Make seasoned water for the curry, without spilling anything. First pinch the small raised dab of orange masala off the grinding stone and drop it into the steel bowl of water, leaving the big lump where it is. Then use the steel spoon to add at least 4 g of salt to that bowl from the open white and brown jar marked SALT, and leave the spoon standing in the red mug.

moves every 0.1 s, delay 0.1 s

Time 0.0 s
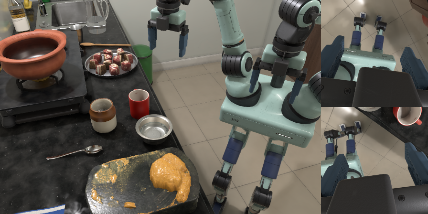C539 R506602445500600500411500546094e552566500 L577610398500600500411500546094e644569425

hold
R500497500 L500497499
R499489499e499490500 L500489499e500490498
R499479499e499480500 L499478498e501479496
R499469498e499470500 L499469498e502468494
R499466497500500500500e500465500 L498465497499500500500e503463493
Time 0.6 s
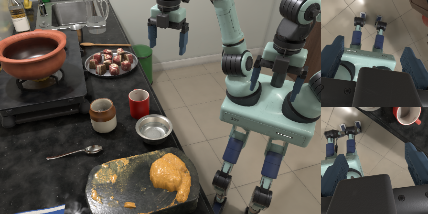C539 R506598445500600500411500546094e552562499 L577605398500600500411500546094e644564424

R499467498e501464501 L499467498e504461493
R500473501e502465503 L500474501500500500500e507460493
R501484502e503473504 L501485502e507469494
R501494501 L501494502
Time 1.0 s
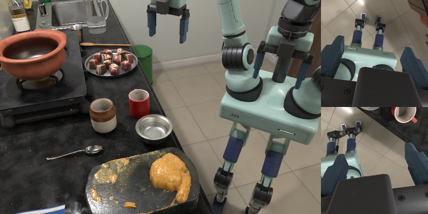C539 R506588445500600500411500546094e552551500 L577596397500600499411500546094e646553422

hold
R501500503
hold
hold
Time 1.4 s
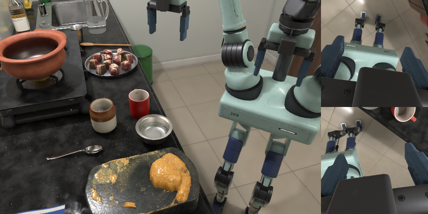C539 R506588446500600500411500546094e553550501 L577595398500600500411500546094e647551421

hold
R497506488499502501496
R496513477498503502488
R492524459496506504500
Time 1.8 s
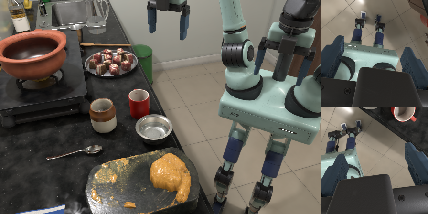C539 R506588444499600499412500547082e552550500 L577595397500600500411500546094e647551421

R489533442494509506491 L500500500
R486540430493511507500
R485544424492512508492
R485545422491512508500
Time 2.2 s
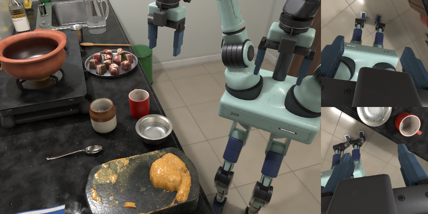C539 R503598427493600494416498555065e547551491 L577595398500600500411500546094e647551421

R485546422491512508491
R484546422491512508500
R484547421491511509492
R484547421490511509500
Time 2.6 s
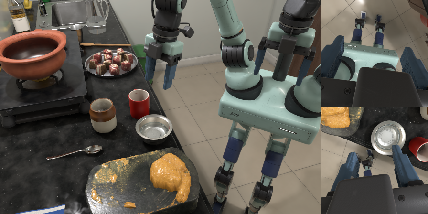C539 R498612404484598488424496565048e540556476 L577595398500600500411500546094e647551421

R484547421490512509495
R484547422490512509500
R483548422491512509500
R483549423491512509500
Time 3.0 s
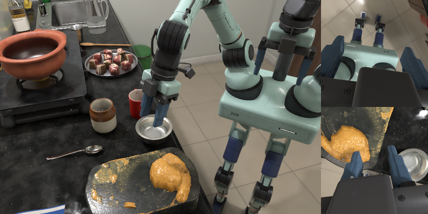C539 R494625383475595482432496573043e536562463 L577595398500600500411500546094e647551421

R483549424491512508500
R483548428491511508500
R483545435492510508500
R485537449493508507500
